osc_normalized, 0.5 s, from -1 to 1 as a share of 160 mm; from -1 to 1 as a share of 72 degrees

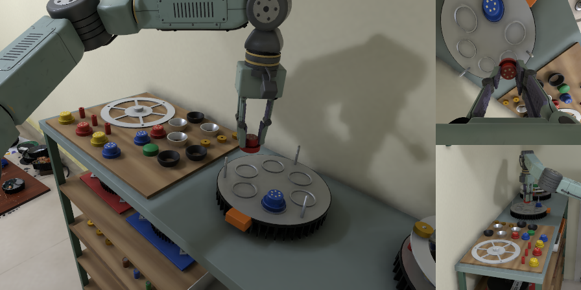R 695 -174 135, 0 0 -100, -71 70 0, 29. Base. Camera 208 -468 433, 68 53 -50, 64 -76 7

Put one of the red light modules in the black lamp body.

[0.001, -0.003, -0.264, 0.000, 0.000, 0.000, 0.59, 0.000, 0.000, 0.000]
